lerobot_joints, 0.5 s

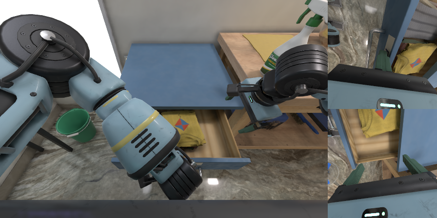R joints 124 60 -90 128 -99 83 -31, 459 -241 223, 25 5 -97, 95 17 25, 110. L joints 132 -8 -122 122 65 -69 48, 325 -32 77, 33 0 -94, 94 1 33, 0. Torso joints 352. Base. Head 0 52. Camera 207 0 567, 62 0 -79, 0 -100 0
{"right_j1.pos": 124.3, "right_j2.pos": 60.0, "right_j3.pos": -89.9, "right_j4.pos": 128.3, "right_j5.pos": -99.3, "right_j6.pos": 83.4, "right_j7.pos": -31.2, "right_grip.pos": 100, "left_j1.pos": 132.0, "left_j2.pos": -8.4, "left_j3.pos": -122.5, "left_j4.pos": 122.4, "left_j5.pos": 64.7, "left_j6.pos": -69.1, "left_j7.pos": 48.3, "left_grip.pos": 0, "t1.pos": 352.4, "forward.pos": 0.0, "left.pos": 0.0, "turn_left.pos": 0.0, "pan.pos": 0.0, "tilt.pos": 51.9}

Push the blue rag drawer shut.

{"right_j1.pos": 124.2, "right_j2.pos": 60.0, "right_j3.pos": -89.9, "right_j4.pos": 128.2, "right_j5.pos": -99.3, "right_j6.pos": 83.4, "right_j7.pos": -31.2, "right_grip.pos": 100, "left_j1.pos": 132.4, "left_j2.pos": -7.4, "left_j3.pos": -125.3, "left_j4.pos": 118.1, "left_j5.pos": 59.6, "left_j6.pos": -69.2, "left_j7.pos": 46.3, "left_grip.pos": 0, "t1.pos": 352.6, "forward.pos": -0.1, "left.pos": 0.0, "turn_left.pos": 0.0, "pan.pos": 0.0, "tilt.pos": 51.9}
